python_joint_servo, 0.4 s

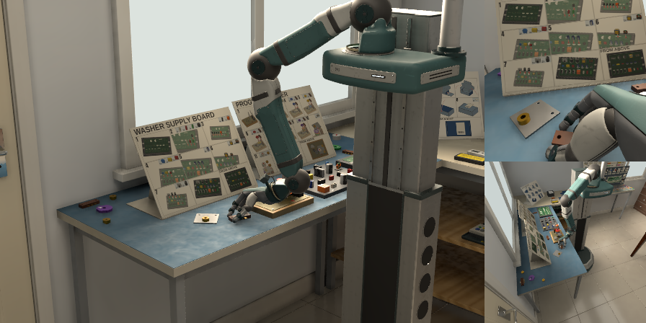R joints 68 112 92 -81 61, 240 -346 794, 68 -28 -68, -38 -93 0, 16, tips 16 24 125, 15 66 126, 6 43 74. Torso joints 942. Base. Camera 1635 1150 1625, -66 -69 -31, -72 69 -1
arm.servo_j([1.186, 1.953, 1.601, -1.414, 1.063])
arm.gripper.move(0.016)
arm.move_thumb(0.016, 0.024, 0.125)
arm.move_index(0.015, 0.066, 0.126)
arm.move_middle(0.006, 0.043, 0.074)
torso.move(0.942)
base.move(0.000, 0.000, 0.000)

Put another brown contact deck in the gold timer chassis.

arm.gripper.move(0.007)
arm.move_thumb(0.015, 0.027, 0.124)
arm.move_index(0.015, 0.059, 0.125)
arm.move_middle(0.007, 0.043, 0.074)
